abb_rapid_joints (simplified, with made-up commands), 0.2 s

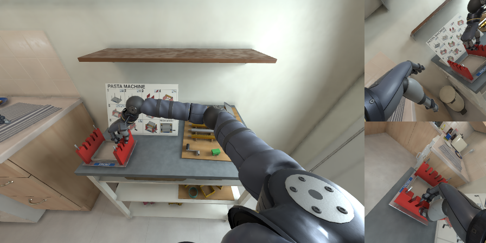R joints 78 27 -76 83 79 -59 -1, 614 -28 92, 0 1 -100, 58 82 1, 11, tips 16 32 124, 25 59 125, 6 59 125, -10 43 56, -22 42 51. L joints 75 43 -37 56 98 -76 -46, 693 321 254, 24 -29 -93, -59 72 -38, 96, tips 15 12 123, 21 -106 124, 4 -106 125, -13 -107 122, -28 -104 102. Torso joints 674. Base. Head -33 39. Camera 122 -47 537, 65 -43 -63, -55 -84 0
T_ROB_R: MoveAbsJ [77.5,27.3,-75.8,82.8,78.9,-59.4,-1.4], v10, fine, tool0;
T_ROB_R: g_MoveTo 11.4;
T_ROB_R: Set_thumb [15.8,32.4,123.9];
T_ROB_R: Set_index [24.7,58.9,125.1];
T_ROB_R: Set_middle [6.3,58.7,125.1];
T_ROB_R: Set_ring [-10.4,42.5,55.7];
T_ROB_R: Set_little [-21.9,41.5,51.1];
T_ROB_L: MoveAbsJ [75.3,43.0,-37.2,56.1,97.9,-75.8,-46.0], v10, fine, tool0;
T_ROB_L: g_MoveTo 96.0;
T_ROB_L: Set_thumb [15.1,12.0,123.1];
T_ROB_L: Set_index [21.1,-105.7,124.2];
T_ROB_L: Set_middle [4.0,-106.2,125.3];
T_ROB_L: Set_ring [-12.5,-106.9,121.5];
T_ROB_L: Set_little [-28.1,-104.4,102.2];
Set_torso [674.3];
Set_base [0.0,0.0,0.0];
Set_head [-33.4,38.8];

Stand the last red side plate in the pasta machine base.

T_ROB_R: MoveAbsJ [77.4,27.3,-75.7,82.6,79.1,-59.4,-1.6], v10, fine, tool0;
T_ROB_R: g_MoveTo 12.9;
T_ROB_R: Set_thumb [15.9,31.7,123.9];
T_ROB_R: Set_index [24.7,59.9,125.1];
T_ROB_R: Set_middle [6.3,60.7,125.1];
T_ROB_R: Set_ring [-10.7,42.8,55.2];
T_ROB_R: Set_little [-21.3,41.1,51.5];
T_ROB_L: MoveAbsJ [75.3,43.0,-37.2,56.0,97.9,-75.9,-46.0], v10, fine, tool0;
Set_head [-33.2,38.8];
